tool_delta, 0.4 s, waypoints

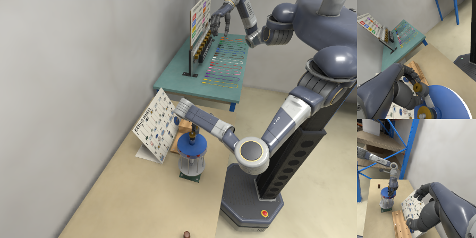R 201 381 992, -3 91 -42, -83 -26 -50, 56, tips 15 11 124, 24 82 125, 7 82 126, -10 40 66, -21 39 60. L 61 700 643, 1 100 -2, -36 -1 -93, 30, tips 15 -24 124, 24 -69 125, 6 -70 126, -10 -41 62, -22 -40 55. Base. Camera 1753, -3 71 71, 100 4 0

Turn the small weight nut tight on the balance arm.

R500500500500500500500t500500500i500500500m500500500r500500499l500500500 L501498499502500413501t500500500i500499500m500500500r500500504l501500503
